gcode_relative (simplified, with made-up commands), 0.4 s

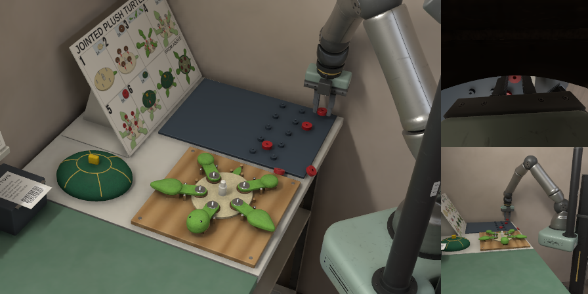R 526 -14 26, 5 -5 -100, -66 -75 0, 26. Base. Camera -821 904 1104, 72 -34 -61, -38 -92 6

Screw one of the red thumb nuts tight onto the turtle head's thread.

G91 G1 X-15.4 Y32.5 Z18.7 A-0.8 B2.2 C28.0 S0.0
